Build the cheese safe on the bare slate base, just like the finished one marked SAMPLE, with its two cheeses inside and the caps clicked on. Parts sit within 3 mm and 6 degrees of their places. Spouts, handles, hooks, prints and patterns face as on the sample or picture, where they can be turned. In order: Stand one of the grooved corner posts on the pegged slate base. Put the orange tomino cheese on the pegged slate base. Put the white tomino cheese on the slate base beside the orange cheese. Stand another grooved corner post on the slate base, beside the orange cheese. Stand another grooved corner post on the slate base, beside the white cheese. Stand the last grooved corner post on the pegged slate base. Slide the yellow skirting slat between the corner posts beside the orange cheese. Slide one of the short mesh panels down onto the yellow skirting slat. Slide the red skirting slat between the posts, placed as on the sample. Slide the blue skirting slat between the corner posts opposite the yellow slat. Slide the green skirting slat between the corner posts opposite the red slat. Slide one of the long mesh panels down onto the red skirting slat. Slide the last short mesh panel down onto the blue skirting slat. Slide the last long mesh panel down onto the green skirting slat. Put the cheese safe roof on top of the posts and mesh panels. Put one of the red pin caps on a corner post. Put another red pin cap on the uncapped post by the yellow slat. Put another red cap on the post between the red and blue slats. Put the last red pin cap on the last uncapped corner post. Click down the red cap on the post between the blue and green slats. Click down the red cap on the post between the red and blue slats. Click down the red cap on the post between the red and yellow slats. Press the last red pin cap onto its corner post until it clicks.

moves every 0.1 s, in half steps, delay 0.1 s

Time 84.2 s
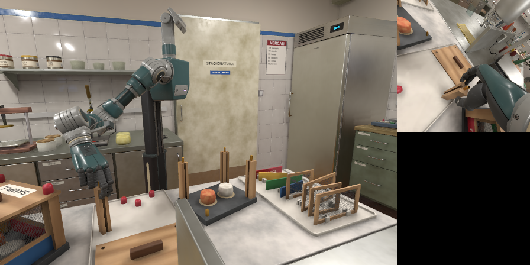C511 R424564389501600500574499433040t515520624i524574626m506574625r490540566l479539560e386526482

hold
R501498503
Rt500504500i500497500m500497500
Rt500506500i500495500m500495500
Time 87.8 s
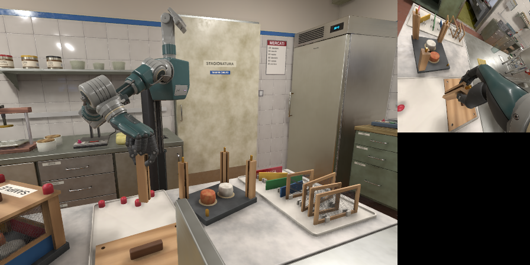C511 R457543393501600501599499484020t515530624i523564625m506564624r490543556l478542551e391515463

R574498512500462500500
R574498512500462500500t503534485
R574498512501462498500
R574500512501462498500
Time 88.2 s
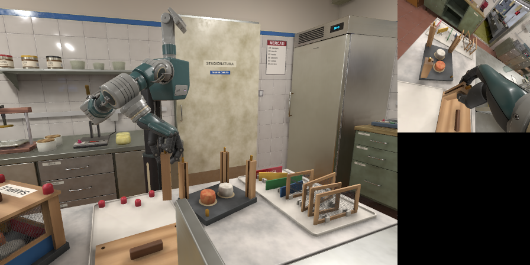C511 R473543395500600501599500513020t514530624i523564625m506565625r490543556l478542551e399510452

R572504513499462497500
R570506512499462497500
R567510513501462498500
R565516512500464500500
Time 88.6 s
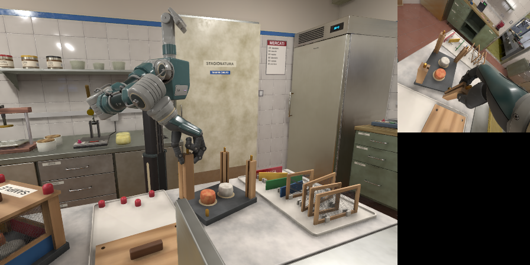C511 R489544397501600502591499541020t514530624i523564625m506565625r490543556l478542551e411504443

R558526512500472500500
R548532510500482500500
R527532509501490498500
R508526507
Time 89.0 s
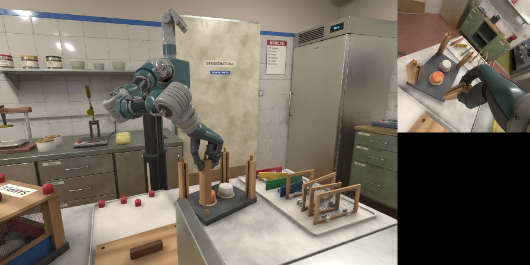C511 R501550399500600503582499557020t514530624i523564625m506565625r490543556l478542551e426507440

R497514505498500499500
hold
hold
R501498503
